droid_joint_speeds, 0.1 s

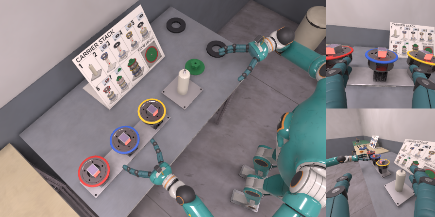R joints 55 51 5 143 67 -71 114, 451 -93 283, 62 74 -25, 76 -65 -2, 126, tips 0 -75 146, 12 74 147, -12 74 147. L joints 27 70 -5 108 38 -17 124, 633 358 127, 94 -29 -15, -29 -96 4, 126, tips 0 75 145, 12 -74 147, -12 -74 147. Torso joints 420. Base. Camera 415 595 1130, 20 -41 -89, -90 -44 0

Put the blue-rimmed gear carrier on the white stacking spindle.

[0.00, 0.00, 0.00, -0.01, 0.00, 0.01, -0.01, 0.00, 0.000, 0.000, 0.000, 0.000, 0.000, 0.000, 0.000, 0.000, 0.000, 0.31, -0.15, -0.28, -0.24, -0.03, 0.02, -0.11, 0.00, 0.000, 0.000, 0.000, 0.000, 0.000, 0.000, 0.000, 0.000, 0.000, 0.000, 0.000, 0.000, 0.00]
